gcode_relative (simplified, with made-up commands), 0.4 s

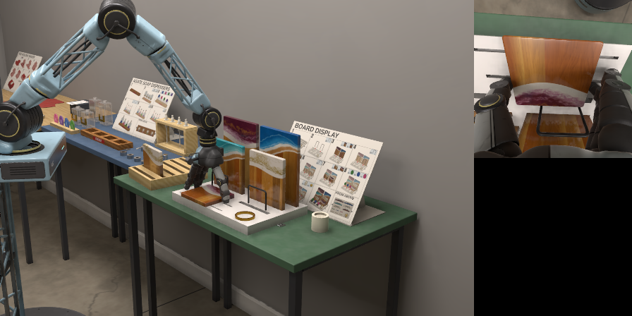R 709 27 53, 2 2 -100, -57 82 0, 144, tips 0 -88 176, 30 102 174, 0 79 177, -30 104 173. Base. Camera 596 -2060 812, 10 95 -29, 99 -10 0

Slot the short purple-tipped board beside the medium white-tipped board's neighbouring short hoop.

G91 G1 X-2.5 Y-0.9 Z15.9 A5.2 B-7.6 C-0.3 S129.2
